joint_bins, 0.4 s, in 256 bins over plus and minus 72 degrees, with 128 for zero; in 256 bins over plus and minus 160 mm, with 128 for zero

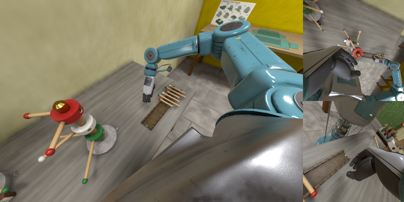R joints 101 52 -113 94 124 -67 -93, 431 -250 133, 6 -9 -99, -52 85 -11, 18, tips 15 30 125, 21 63 125, 4 63 125. L joints 104 45 -52 87 127 -107 137, 434 154 521, -24 -94 -26, -8 -24 97, 20, tips 15 -29 124, 21 -64 126, 4 -64 125. Torso joints 300. Base. Head -36 53. Camera 131 -43 587, 49 -35 -80, -59 -81 0

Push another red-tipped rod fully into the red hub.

128 128 128 128 128 128 128 47 128 128 128 128 128 128 128 128 128 128 128 128 128 128 128 128 52 128 128 128 128 128 128 128 128 128 128 134 102 108 128 128
